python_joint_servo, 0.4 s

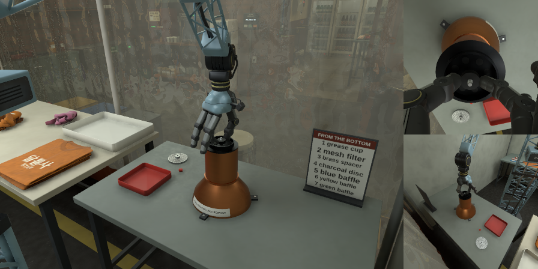R joints 84 67 47 98 -65 48 -145, 487 -537 265, 0 0 -100, -76 65 0, 26, tips 0 -27 176, 30 99 175, 0 23 177, -30 95 177. Torso joints 788. Camera -402 -689 693, 88 22 -42, 22 -97 -3
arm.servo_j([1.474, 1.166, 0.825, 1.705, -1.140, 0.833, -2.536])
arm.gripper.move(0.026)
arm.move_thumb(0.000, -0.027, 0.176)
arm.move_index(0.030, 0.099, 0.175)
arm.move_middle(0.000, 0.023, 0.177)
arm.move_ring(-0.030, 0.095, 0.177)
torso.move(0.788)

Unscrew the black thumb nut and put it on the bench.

arm.servo_j([1.553, 1.249, 0.955, 1.711, -1.276, 0.935, -2.722])
arm.gripper.move(0.030)
arm.move_thumb(0.000, -0.028, 0.176)
arm.move_index(0.030, 0.101, 0.173)
arm.move_middle(0.000, 0.025, 0.177)
arm.move_ring(-0.030, 0.095, 0.176)
